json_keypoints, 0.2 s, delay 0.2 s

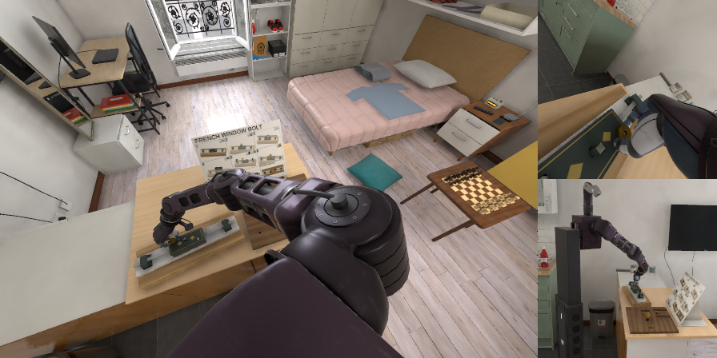R 507 45 110, 0 0 -100, 14 99 0, 11, tips 14 23 104, 13 57 105, 5 36 61, -8 34 54, -18 33 49. Base. Head -48 55. Camera 100 -55 810, 38 -43 -82, -74 -67 0
{"arm": {"points": [507.1, 45.3, 230.5, 504.4, 29.7, 110.5, 508.9, 60.7, 110.5], "thumb": [13.9, 22.8, 104.4], "index": [13.0, 57.2, 104.7], "middle": [5.5, 36.4, 60.8], "ring": [-8.3, 33.9, 54.0], "little": [-17.8, 33.0, 48.7]}, "base": [0.0, 0.0, 0.000], "head": [-0.837, 0.959]}

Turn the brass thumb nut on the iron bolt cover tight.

{"arm": {"points": [507.6, 44.8, 230.6, 502.8, 35.2, 110.7, 511.1, 53.4, 110.6], "thumb": [13.8, 36.9, 100.0], "index": [14.4, 45.7, 102.3], "middle": [5.5, 36.5, 56.2], "ring": [-8.3, 34.2, 50.8], "little": [-17.6, 33.5, 45.3]}, "base": [0.0, 0.1, 0.000]}
